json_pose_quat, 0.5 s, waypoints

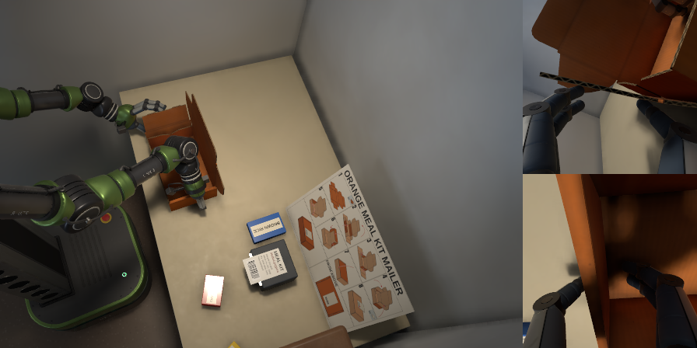R 508 -116 800, 7 0 -100, 0 100 1, 40, tips 0 -29 146, 12 25 146, -12 31 147. L 487 155 870, 90 -44 2, -14 -31 -94, 73, tips 0 47 145, 12 -43 147, -12 -43 147. Base. Camera 385 -585 2106, 24 33 -91, 91 -41 10
{"right": {"position": [0.508, -0.116, 0.800], "rotation": [0.034, 0.003, 0.999, 0.003], "gripper": 0.040, "thumb": [0.000, -0.029, 0.146], "index": [0.012, 0.025, 0.146], "middle": [-0.012, 0.031, 0.147]}, "left": {"position": [0.487, 0.155, 0.870], "rotation": [0.266, -0.469, 0.521, -0.661], "gripper": 0.073, "thumb": [0.000, 0.047, 0.145], "index": [0.012, -0.043, 0.147], "middle": [-0.012, -0.043, 0.147]}, "base": [0.000, 0.000, 0.000]}

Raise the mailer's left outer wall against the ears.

{"right": {"position": [0.506, -0.114, 0.790], "rotation": [0.035, 0.004, 0.999, -0.002], "gripper": 0.055, "thumb": [0.000, -0.030, 0.146], "index": [0.012, 0.059, 0.148], "middle": [-0.012, 0.029, 0.147]}, "left": {"position": [0.494, 0.133, 0.879], "rotation": [0.261, -0.342, 0.668, -0.607], "gripper": 0.074, "thumb": [0.000, 0.046, 0.145], "index": [0.012, -0.045, 0.147], "middle": [-0.012, -0.044, 0.147]}}
